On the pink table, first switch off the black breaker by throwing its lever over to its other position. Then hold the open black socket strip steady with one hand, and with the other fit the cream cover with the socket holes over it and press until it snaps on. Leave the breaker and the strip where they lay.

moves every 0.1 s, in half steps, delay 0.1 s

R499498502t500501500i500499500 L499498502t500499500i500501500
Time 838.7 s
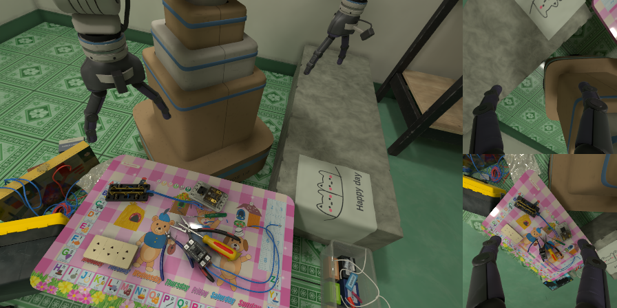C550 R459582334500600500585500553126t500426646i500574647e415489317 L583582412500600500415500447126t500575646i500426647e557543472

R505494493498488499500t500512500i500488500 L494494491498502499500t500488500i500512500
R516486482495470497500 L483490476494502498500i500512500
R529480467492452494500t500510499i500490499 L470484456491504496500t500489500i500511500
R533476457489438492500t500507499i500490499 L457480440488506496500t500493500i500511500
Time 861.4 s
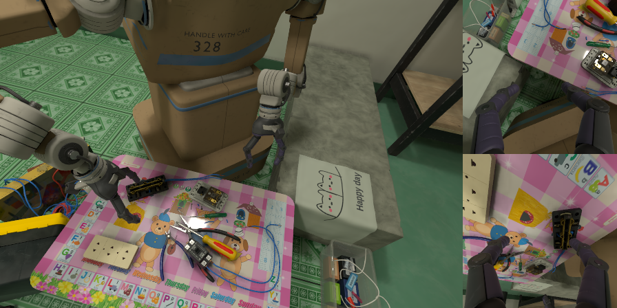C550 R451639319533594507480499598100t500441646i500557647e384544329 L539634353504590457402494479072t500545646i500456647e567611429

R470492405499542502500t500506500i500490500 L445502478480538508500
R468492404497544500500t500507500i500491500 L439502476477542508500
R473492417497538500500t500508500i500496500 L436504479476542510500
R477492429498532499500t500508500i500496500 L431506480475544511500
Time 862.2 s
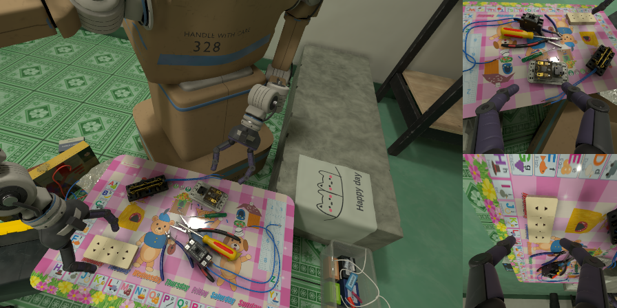C550 R442638291534594493522500597075t500451646i500542647e384544328 L513636343466574442408486537072t500545646i500456647e555613437

Rt500500499i500502500 L416516501476546513500
Rt500502500i500502500 L417516502477546511500
Rt500502500 L419518503477542511500
L422516506479540509500
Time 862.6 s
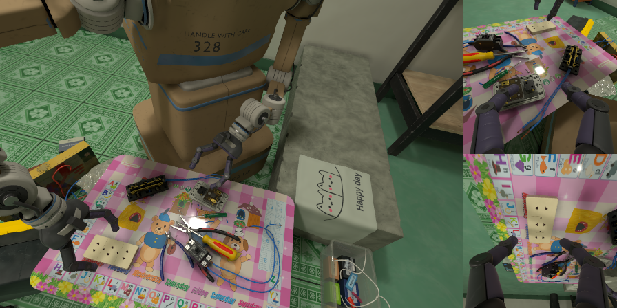C550 R443638291533594492522500598071t500455646i500542647e384544328 L494640343440560447428489569072t500545646i500456647e556612433

L425516508480538508500e505490455
L433514508483534507500e513488448
L441512507484530508500e510486448
L447510506485526507500e504482449
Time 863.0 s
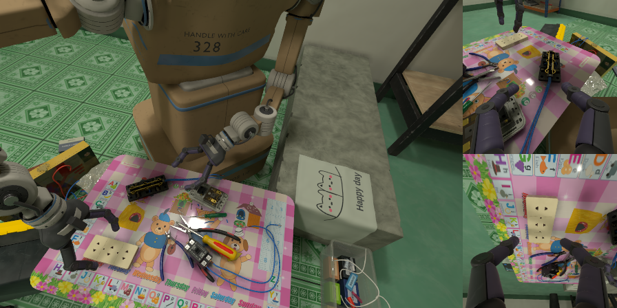C550 R443638291533594492522500598070t500456646i500543647e384544328 L478643344425549457449497586072t500545646i500456647e557610425

L465506504490518503500e503484461
L485502504
hold
L502498501
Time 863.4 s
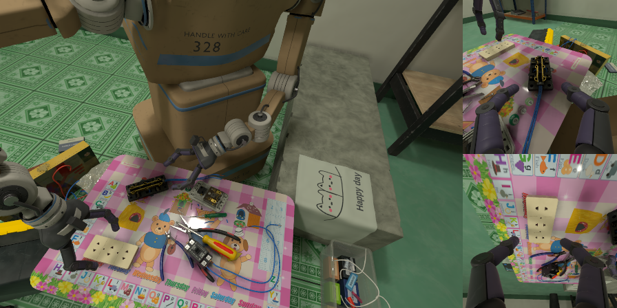C550 R443638291533594492522500598070t500456646i500543647e384544328 L471645345419546462458500591072t500545646i500456647e558608418

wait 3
L498496499
R502496501
hold
hold
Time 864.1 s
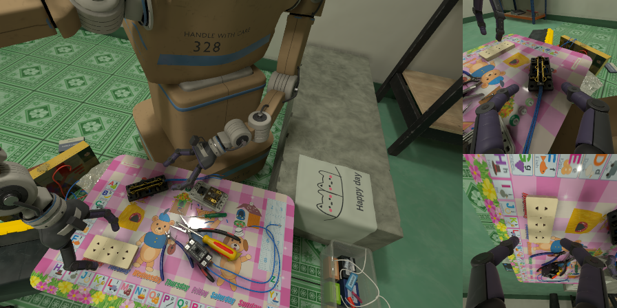C550 R443638291533594492522500598070t500456646i500543647e384544328 L471645345419546462458500591072t500545646i500456647e558608418

hold
Le510496490
Le522492479
Le530490472
L500496500t500499500i500501500e530488472
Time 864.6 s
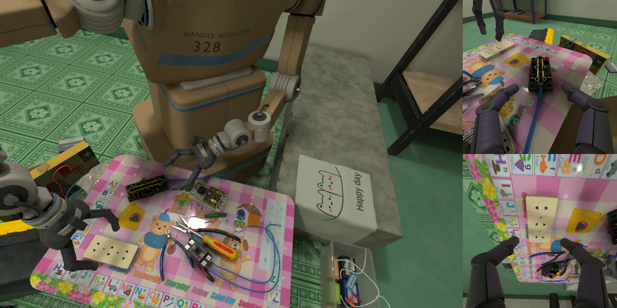C550 R443638291533594492522500598070t500456646i500543647e384544328 L471645345419546462458500591072t500545646i500456647e560607417

R499516502 L488506496t500497500i500504500e512486469
R499542502 L473518490t500499500i500501500e482484470
R499544502 L473518490e477486474
R500518500 L486506495499500502500e495488479
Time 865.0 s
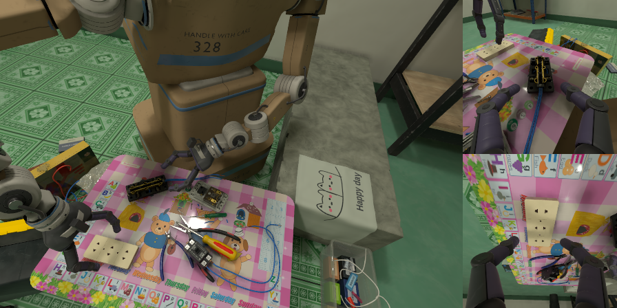C550 R443642291533594493522500598070t500456646i500543647e385546327 L468647344419546462458500591068t500543646i500458647e562605411

Rt500502500i500498500 Lt500498500i500501500e508488481
R500508500t500504500i500494500 L497504500t500497499i500505499
R499526502t500501500i500499500 L494516498t500499500i500501500
R500526503t500501500i500499500 L494516498e489494487
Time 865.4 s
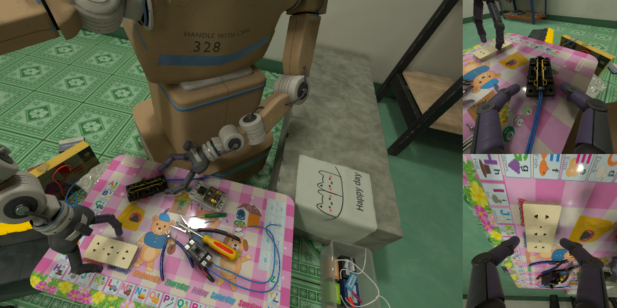C550 R443646290533594492522500598066t500458646i500541647e386547326 L467648343419545462458500591066t500542646i500459647e562602408

Ri500501500
hold
R500496500t500502500i500498500 L500498503t500498500i500502500
Rt500507500i500493500 Lt500495500i500505500
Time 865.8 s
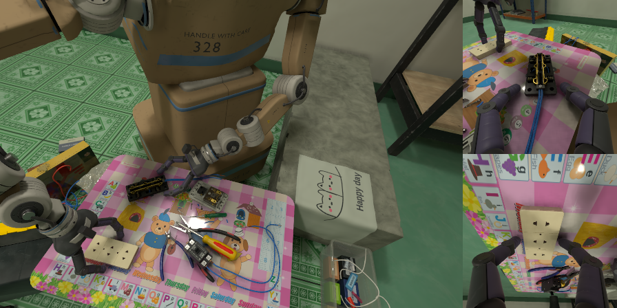C550 R443650291533594492522500598065t500459646i500540647e387549326 L466651342419545462458500591066t500542646i500459647e561602406

Rt500511498i500484497
Rt500523494i500466490 Lt500495500i500505500
Rt500534488i500453479 Lt500498499i500503499
Ri500454479 Lt500484497i500523495
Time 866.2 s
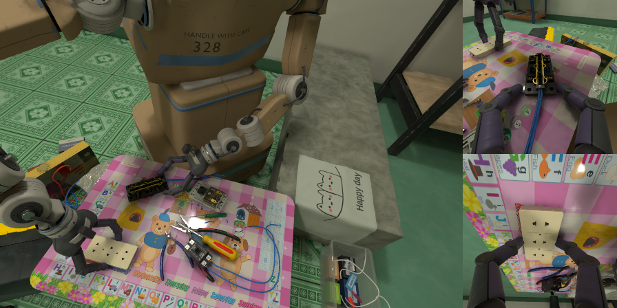C550 R442650291533594492522500598049t500466645i500532646e387549326 L466651342419545462458500591056t500537646i500464647e561602406

Rt500533488i500455480 Lt500472492i500540486
R500484503t500531489i500458482 Lt500472491i500539484
R500466503t500529490i500460484 Lt500479494i500529490
R500456500t500528491i500461485 Lt500487497i500520495
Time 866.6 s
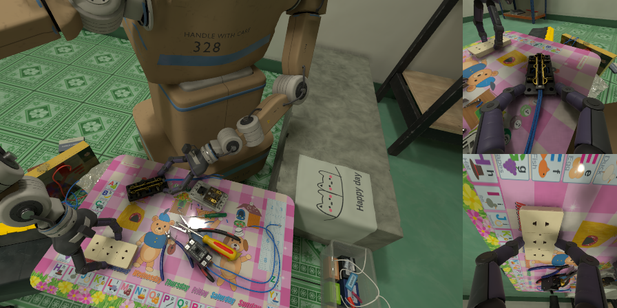C550 R443649291533594492522500598048t500467645i500532646e387549326 L466651342419545462458500591048t500533645i500468646e561602406

R500458500t500527492i500462486 Lt500494499i500510498
R499470502i500463486 Lt500501500i500499500
Rt500526492 Lt500501500i500498500
Lt500499500i500501500
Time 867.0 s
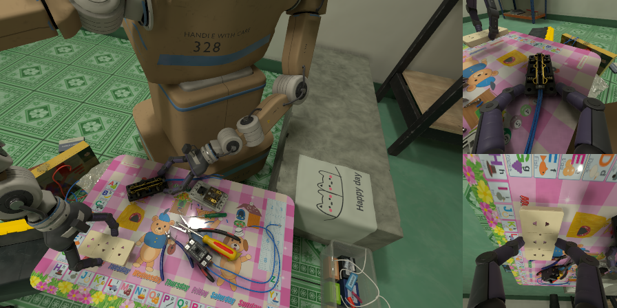C550 R442641291533594492522500597048t500467645i500532646e385545328 L466651342419545462458500591052t500535646i500467646e561602406

Ri500464487 Lt500495499i500507499
Rt500525492 Lt500490498i500515497
R505490521499494502500 Lt500486498i500519496
R511482550499486502500 Lt500488498i500516496
R519480580500470503500 Lt500489498i500515497
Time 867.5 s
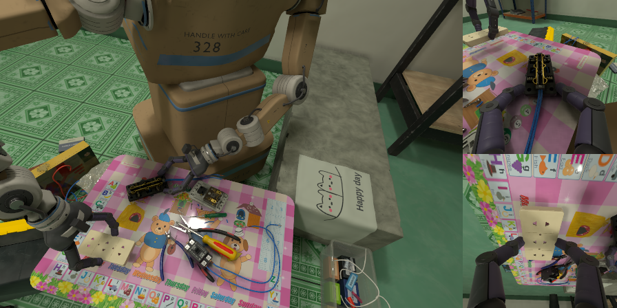C550 R443641292533594493521500598048t500467645i500532646e385545328 L466651342419545462458500591049t500534645i500468646e561602406

R526484602502456504500 Lt500494499i500508499
R529488614500444503500 Lt500498500i500502500
R528494616500438503500 Li500503500
R527504610502442501500 Lt500497500i500505500
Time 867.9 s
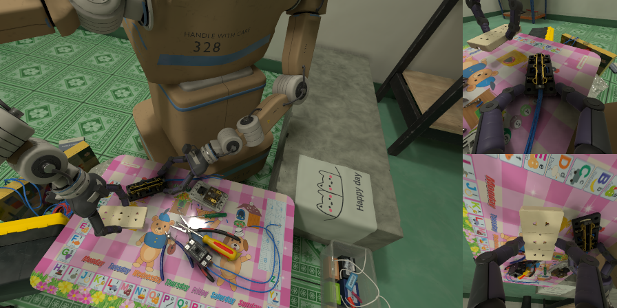C550 R447638311532595502493501600048t500467645i500532646e383542330 L466651342419545462458500591051t500534646i500467646e561602406

R527512603503454500500 Lt500495499i500508499
R520520586503470500500 Lt500494499i500509498
R514524559501484498500 Li500508499
R508518533 Lt500495499i500506499
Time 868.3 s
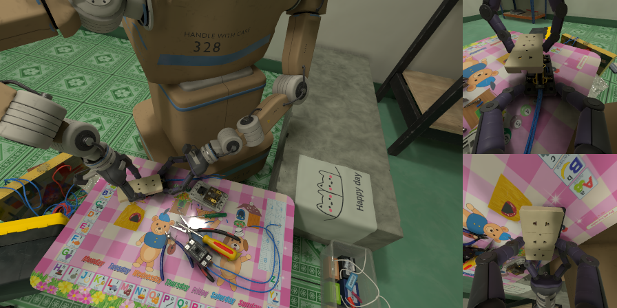C550 R452641333529595512460500592048t500467645i500532646e385547328 L466651342419545462458500591051t500534646i500467646e561602406

R504508515501498498500 Lt500497500i500503500
hold
Li500504500
Li500505499
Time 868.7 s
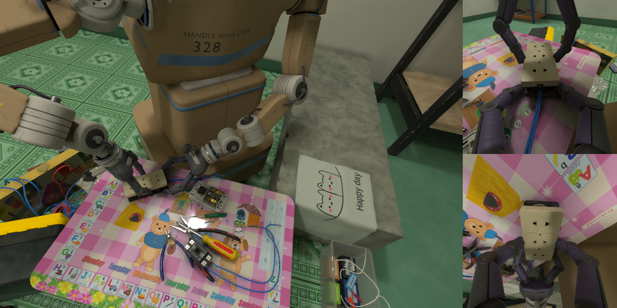C550 R453643337529595514457500590048t500467645i500532646e386549327 L466651342419545462458500591051t500535646i500466647e561602406

R502504501
R504514501
R503518502 Li500504499
R500514500
R500512500 Li500505499
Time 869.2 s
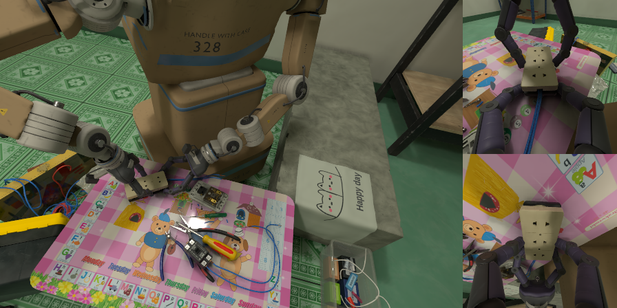C550 R454646337529595514457500590048t500467645i500532646e386551327 L466651342419545462458500591051t500535646i500467646e561602406

R502510501 Lt500495499i500507499
R500510503 Li500508499
R500514503
R502516504500502500500
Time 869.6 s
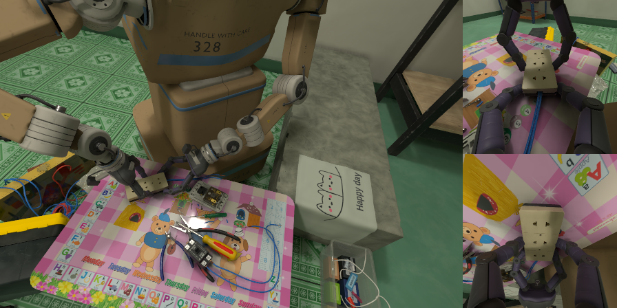C550 R454648337530594514457500590048t500468645i500532646e387552327 L466651342419545462458500591051t500534646i500466646e561602406

R502518504t500526492i500462486 Li500507499
R503518502t500527492i500461486
Rt500528491i500460485 Lt500496499i500506499
R499506502
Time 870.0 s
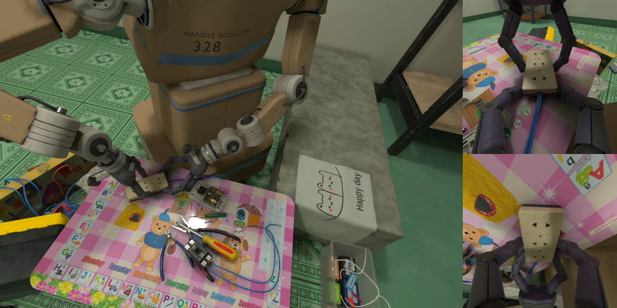C550 R454649337530594514458500591048t500468645i500532645e387552327 L466651342419545462458500591051t500534646i500466646e561602406

R497494500
R497492500 Lt500495499i500507499
Li500508499
hold
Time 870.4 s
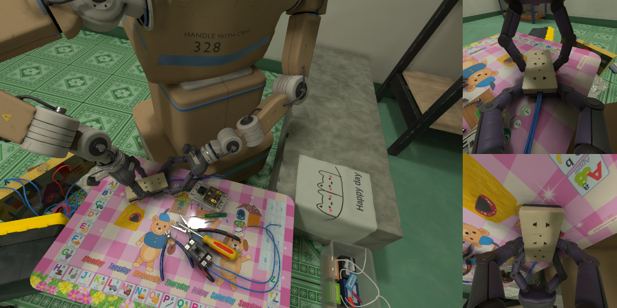C550 R454649337530594514458500591048t500468645i500532646e386552327 L466651342419545462458500591051t500534646i500466646e561602406

hold
Rt500527492 Lt500497500i500505500
Lt500499500i500501500
Lt500502500i500498500
Ri500461486 Lt500504500i500496500
Lt500505500i500494500
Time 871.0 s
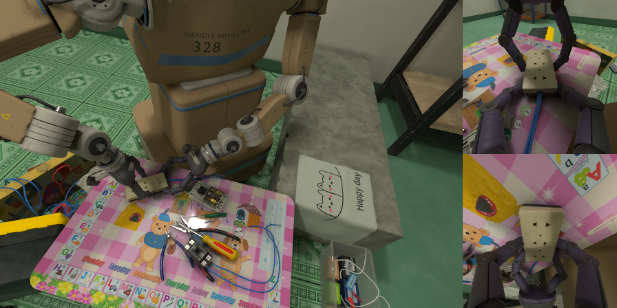C550 R454648337530594514458500591048t500468645i500532646e386552327 L466651342419545462458500591053t500535646i500466647e561602406

Lt500505500i500494500
Rt500525492i500462486 Lt500505500i500494500
Rt500524493i500463487
L499496502t500507500i500490499
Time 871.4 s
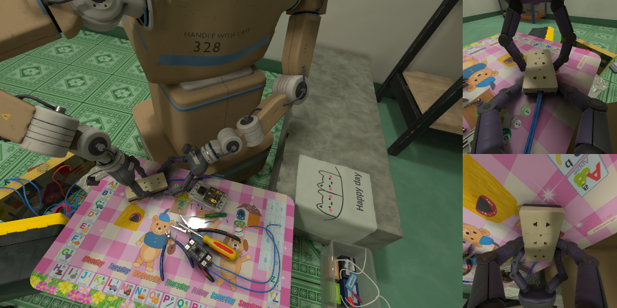C550 R454648337530594514458500591048t500468645i500533646e386552327 L466651342419545462458500591062t500540646i500461647e561602406

L499488502t500505500i500490499
R502492501i500464487 L503478502i500494500
R502478501t500524493 L514468508i500500501
R500466500 L529462508500498500500
